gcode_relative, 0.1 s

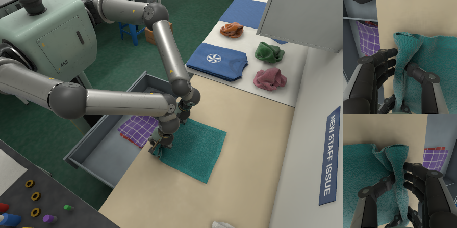R 562 -55 814, -28 3 -96, -96 0 28, 13, tips 0 -14 143, 23 14 146, 0 16 146, -23 14 146. L 557 93 811, -36 -2 -93, 93 -1 -36, 9, tips 0 12 143, 23 -14 146, 0 -15 147, -23 -13 146. Base. Camera 832 -357 1592, -32 49 -81, 87 49 -4

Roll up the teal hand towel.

T1 G91 G1 X-3.3 Y-0.6 Z2.2 A0.0 B1.2 C0.1 S0.0
T2 G91 G1 X-3.0 Y0.1 Z1.5 A0.0 B0.2 C0.0 S0.0
T2 M100 (index) 0.0 1.9 0.2
